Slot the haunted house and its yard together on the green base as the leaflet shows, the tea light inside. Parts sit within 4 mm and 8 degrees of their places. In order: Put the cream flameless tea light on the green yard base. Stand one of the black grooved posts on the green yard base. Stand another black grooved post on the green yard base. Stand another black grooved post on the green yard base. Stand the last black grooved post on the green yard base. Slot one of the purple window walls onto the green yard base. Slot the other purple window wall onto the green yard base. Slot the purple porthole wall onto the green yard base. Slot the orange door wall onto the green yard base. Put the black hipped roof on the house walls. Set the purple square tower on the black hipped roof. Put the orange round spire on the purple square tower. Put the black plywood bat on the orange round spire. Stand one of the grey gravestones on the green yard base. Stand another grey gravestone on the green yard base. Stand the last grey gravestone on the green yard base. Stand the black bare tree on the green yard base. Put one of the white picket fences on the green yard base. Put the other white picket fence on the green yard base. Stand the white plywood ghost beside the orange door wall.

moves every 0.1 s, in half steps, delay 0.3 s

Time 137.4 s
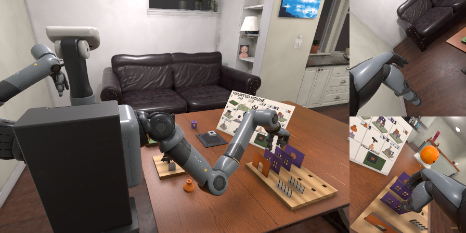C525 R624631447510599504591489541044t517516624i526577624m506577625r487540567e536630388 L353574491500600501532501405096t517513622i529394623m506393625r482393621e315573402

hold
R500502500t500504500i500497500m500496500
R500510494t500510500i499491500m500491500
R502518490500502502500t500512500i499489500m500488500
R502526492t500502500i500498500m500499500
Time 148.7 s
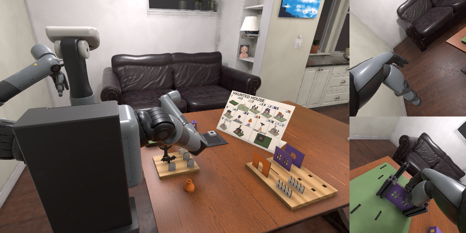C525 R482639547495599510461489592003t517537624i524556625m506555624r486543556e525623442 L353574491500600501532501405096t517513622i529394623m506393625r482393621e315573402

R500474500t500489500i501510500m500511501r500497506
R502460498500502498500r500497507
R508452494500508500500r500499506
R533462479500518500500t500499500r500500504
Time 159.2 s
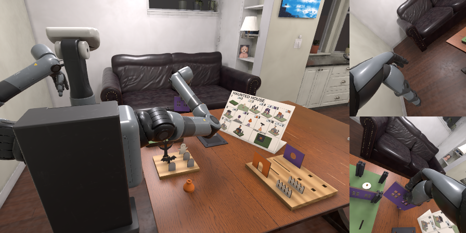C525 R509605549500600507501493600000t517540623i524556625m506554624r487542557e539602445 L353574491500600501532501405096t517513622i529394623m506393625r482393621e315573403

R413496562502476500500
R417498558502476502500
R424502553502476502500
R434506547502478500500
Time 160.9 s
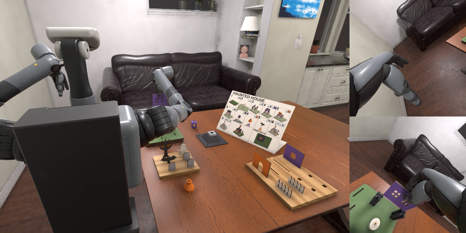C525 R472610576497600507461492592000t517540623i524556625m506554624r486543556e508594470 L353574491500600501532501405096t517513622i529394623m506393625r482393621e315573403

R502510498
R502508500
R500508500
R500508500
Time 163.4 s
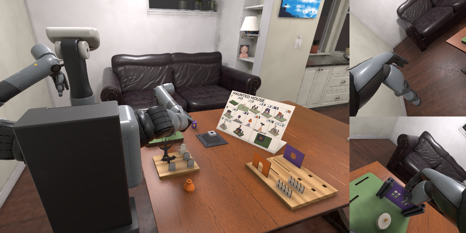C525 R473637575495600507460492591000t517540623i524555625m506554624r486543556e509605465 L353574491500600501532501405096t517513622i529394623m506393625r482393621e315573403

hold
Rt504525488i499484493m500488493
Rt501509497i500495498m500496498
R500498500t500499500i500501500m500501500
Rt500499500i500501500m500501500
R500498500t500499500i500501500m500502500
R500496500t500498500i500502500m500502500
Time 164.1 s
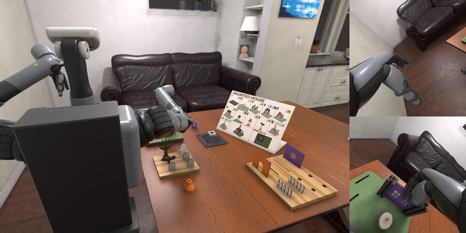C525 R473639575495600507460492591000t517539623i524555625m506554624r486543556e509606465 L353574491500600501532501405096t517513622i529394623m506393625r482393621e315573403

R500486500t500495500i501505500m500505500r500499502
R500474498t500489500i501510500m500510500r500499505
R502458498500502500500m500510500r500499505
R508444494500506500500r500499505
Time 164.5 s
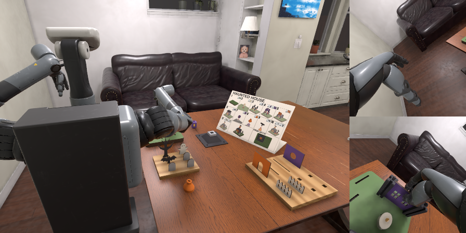C525 R473639575496600507460492591004t517536623i524558625m506557625r486543556e509606465 L353574491500600501532501405096t517513622i529394623m506393625r482393621e315573403

R533444477500518500500r500499505
R562456459500526500500r500499505
R580468450500528500500e574506455
R587476446500526500500
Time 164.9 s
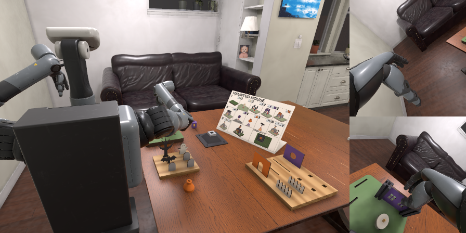C525 R473631575496600507462491592024t517526623i525567625m506567625r487541562e510604466 L353574491500600501532501405096t517513622i529394623m506393625r482393621e315573403

R589482446500522500500
R589486446498520500500
R591488446498522500500
R593488446498520500500
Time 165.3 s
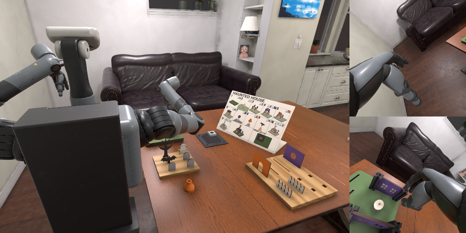C525 R489623565498600509481491598026t517526623i525568625m506568625r487540566e524605457 L354574491500600501531501405096t517513622i529394623m506393625r482393621e315573403

R593490446498520500500
R593492444498520500500
R593494444500520500500
R593494444500518500500
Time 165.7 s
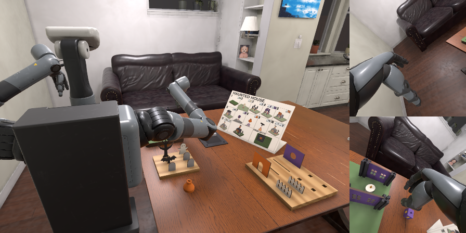C525 R508620553499600509496491599026t517526623i525568625m506568625r487541566e537606445 L353574491500600501532501405096t517513622i529394623m506393625r482393621e315573402

R591496444498518500500
R591498442498518500500
R593500442498520500500
R595500442498520498500
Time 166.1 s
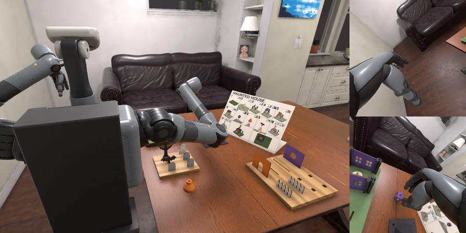C525 R528618541500600510511490599026t517526623i525568625m506568625r487541566e545607432 L353574491500600501532501405096t517513622i529394623m506393625r482393621e315573402

R593500442498518498500
R591500444498518500500
R593500444498518500500
R591500442498518500500
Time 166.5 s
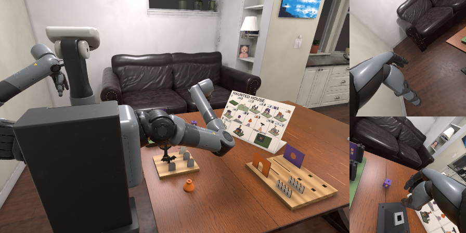C525 R547617529502600509525491596026t517526623i525568625m506568625r487541566e549609420 L353574491500600501532501405096t517513622i529394623m506393625r482393621e315573402

R591502442500518500500
R593502442500520498500
R591502444500520498500
R589502444498518500500
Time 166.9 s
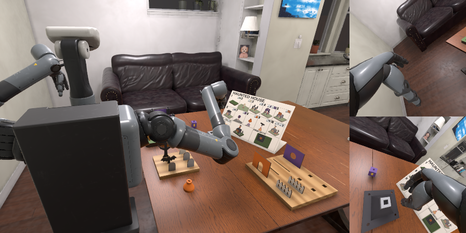C525 R567617517502600508537491593026t517526623i525568625m506568625r487541566e550612410 L353574491500600501532501405096t517513622i529394623m506393625r482393621e315573402

R589504444498518500500e505494470
R591504444500518498500
R591504444500518498500
R589506444500520500500
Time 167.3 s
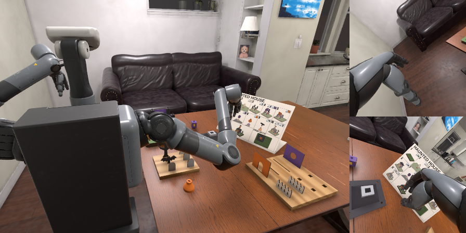C525 R586617504504600508549491586026t517526623i525568625m506568625r487541566e550613403 L353574491500600501532501405096t517513622i529394623m506393625r482393621e315573402

R589506444500520500500
R591508444500520498500
R589506444498520498500
R591508442498520500500
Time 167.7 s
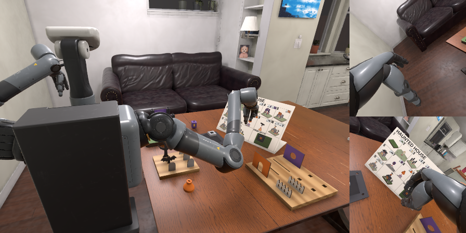C525 R605618492505600508561491579026t517526623i525568625m506568625r487541566e551612398 L353574491500600501532501405096t517513622i529394623m506393625r482393621e315573402

R589510444500520498500
R589514446500520498500
R589514446500522498500
R587518446500524498500
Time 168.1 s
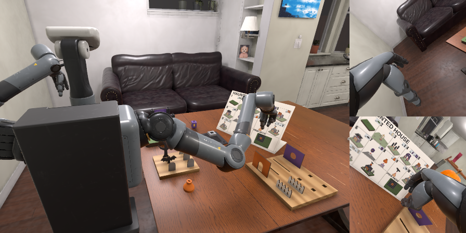C525 R625620479506600506572491569026t517526623i525568625m506568625r487541566e552610397 L353574491500600501532501405096t517513622i529394623m506393625r482393621e315573402

R580520450500524498500
R570524457500522498500
R556528466500522498500
R537532478500522498500
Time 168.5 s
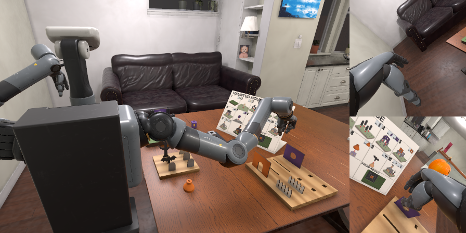C525 R644623467507600505582491557026t517526623i525568625m506568625r487541566e554606399 L353574491500600501532501405096t517513622i529394623m506393625r482393621e315573402

R521534489498514498500
R506532498e498506498
R500520500500502498500
hold
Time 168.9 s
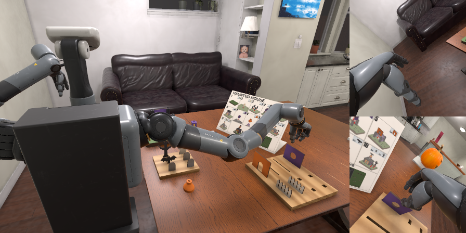C525 R656629459508600504590491542026t517526623i525568625m506568625r487541566e555603402 L353574491500600501532501405096t517513622i529394623m506393625r482393621e315573402

hold
hold
R498508496t500503500i500496500m500497500
R496516490500500502500t500504499i500496499m500498499
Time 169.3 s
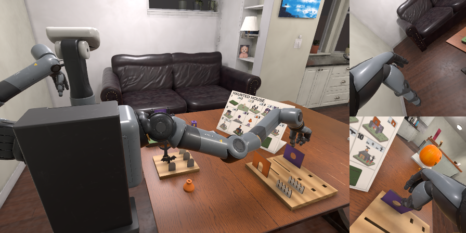C525 R657634459509600503591490540026t517526623i525568625m506568625r487541566e555604402 L353574491500600501532501405096t517513622i529394623m506393625r482393621e315573403

R498526492t501515496i499491497m500493497r500500498
R500532498t500501500i500499500m500499500r500499500
R500536500t501508498i500495499m500496499r500500499
R500534500t502516494i499491497m500492497r500500497
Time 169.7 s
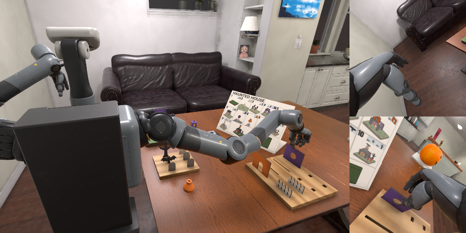C525 R657636458509600503591491540020t517529623i525564624m506566624r487541566e554605401 L353574491500600501532501405096t517513622i529394623m506393625r482393621e315573403

R500522500t500498501i500501500m500501501r500500501
Rt500502500i500499500m500499500r500500499
Rt499488504i500506502m500505503r500500503
Rt499492502i500504501
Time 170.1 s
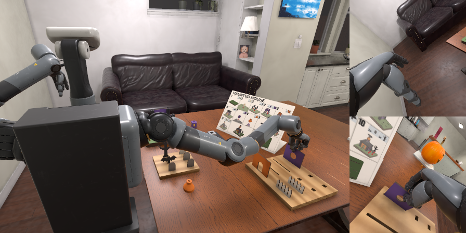C525 R657643458509600503591491540001t518541620i525558623m506559621r487540564e553607402 L353574491500600501532501405096t517513622i529394623m506393625r482393621e315573403

Rr500500502
Rt500498500
hold
R498498500
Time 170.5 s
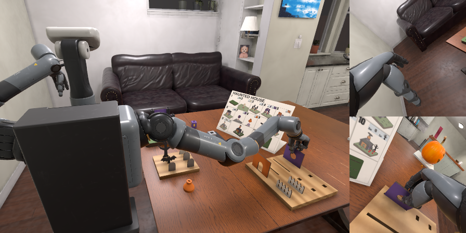C525 R657644458508600503591491540016t517531623i525563624m506563625r487540567e553607402 L353574491500600501532501405096t517513622i529394623m506393625r482393621e315573403

hold
hold
hold
hold
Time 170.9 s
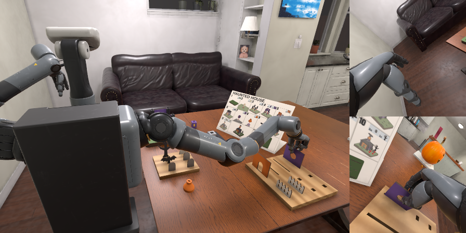C525 R656643458509600503591491540017t517530623i525564624m506564625r487540567e553607402 L353574491500600501532501405096t517513622i529394623m506393625r482393621e315573403

hold
Rt500504501i500496501m500495500
R500498500
Rt500504500i499494500m500494500
Rt500506500i499492500m500494500
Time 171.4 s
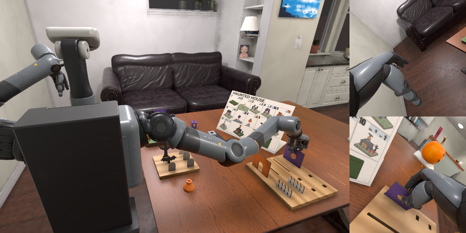C525 R656643458508600503591491540017t517530623i525564624m506564625r487540567e553607401 L353574491500600501532501405096t517513622i529394623m506393625r482393621e315573403

Ri499493500m500494500
Rt500505500i499494499m500494500
Rt501507497i499494497m500497498r500500499
Rt503521491i499488495m500492495r500500497
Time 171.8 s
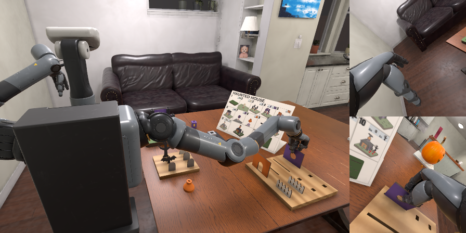C525 R656643458508600503591491540004t517536624i524556626m506556625r487540567e553607402 L353574491500600501532501405096t517513622i529394623m506393625r482393621e315573403

Rt505533483i499482492m500486491
Rt505535482i498480491m500485491r500500497
Ri498479490m500484490r500500497
R500492500r500500497
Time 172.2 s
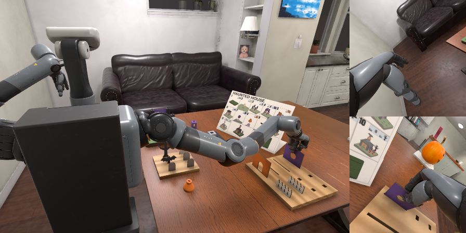C525 R656643458508600503591491540000t517538623i524554625m506553624r487540565e553607402 L353574491500600501532501405096t517513622i529394623m506393625r482393621e315573403

R500480500r500500497
R496462502m500485491r500500497
R492446504
R473438515r500501498
